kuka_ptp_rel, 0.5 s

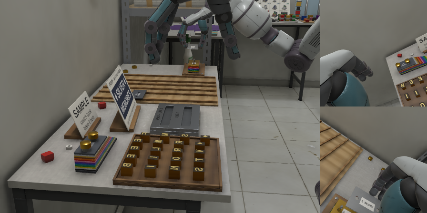R joints 37 42 19 113 47 -91 1, 643 -528 132, 3 0 -100, 100 3 3, 45, tips 21 24 154, 30 89 155, 5 90 154. L joints 61 95 -24 127 72 -70 50, 580 468 292, 0 0 -100, -98 -20 0, 119, tips 22 14 152, 30 -130 154, 6 -130 154. Torso joints 442. Base. Camera 545 1114 415, 14 -93 -34, -99 -15 0

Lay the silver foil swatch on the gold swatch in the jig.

R: PTP_REL {A1 -3.12, A2 -1.88, A3 -0.17, A4 0.56, A5 -1.33, A6 2.36, A7 -0.14}
R: GRIP(30.3)
L: PTP_REL {A1 0.00, A2 -0.08, A3 0.03, A4 -0.02, A5 -0.03, A6 -0.07, A7 -0.01}
